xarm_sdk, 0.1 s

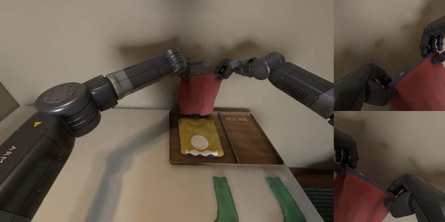R 725 -208 1035, 38 24 -89, 90 13 42, 3, tips 18 44 121, 21 63 126, 4 61 126, -12 56 122, -27 56 110. L 726 -65 1034, 37 -25 -90, -90 14 -41, 3, tips 17 -42 122, 20 -60 126, 4 -59 126, -12 -54 122, -28 -55 109. Base. Head 0 36. Camera 127 38 1341, 76 -2 -65, 0 -100 3
right.set_servo_cartesian([724.9, -208.2, 1035.4, 155.0, -9.8, 102.7])
right.set_gripper_position(27)
right.move_thumb(18.0, 43.6, 121.2)
right.move_index(21.4, 62.7, 125.8)
right.move_middle(4.3, 60.7, 125.7)
right.move_ring(-12.4, 55.9, 121.5)
right.move_little(-27.4, 56.4, 109.5)
left.set_servo_cartesian([726.4, -64.6, 1034.4, -155.5, -10.1, -103.2])
left.set_gripper_position(24)
left.move_thumb(17.0, -42.1, 122.4)
left.move_index(20.2, -60.2, 125.8)
left.move_middle(4.1, -59.4, 125.6)
left.move_ring(-12.3, -53.6, 121.9)
left.move_little(-27.9, -54.7, 109.4)
base.move(0.0, 0.0, 0.0)
head.move(-0.1, 35.6)

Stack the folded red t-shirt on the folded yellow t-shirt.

right.set_servo_cartesian([725.5, -209.3, 1029.2, 154.9, -9.8, 102.6])
right.set_gripper_position(0)
right.move_thumb(18.0, 58.0, 115.0)
right.move_index(20.4, 46.6, 119.7)
right.move_middle(4.3, 53.2, 122.2)
right.move_ring(-12.3, 54.8, 121.1)
right.move_little(-27.3, 56.3, 109.5)
left.set_servo_cartesian([726.0, -65.1, 1028.6, -155.1, -10.1, -103.4])
left.set_gripper_position(0)
left.move_thumb(18.3, -60.7, 114.2)
left.move_index(20.0, -44.8, 119.7)
left.move_middle(4.5, -51.6, 122.2)
left.move_ring(-12.1, -53.3, 121.4)
base.move(-0.1, 0.1, 0.0)
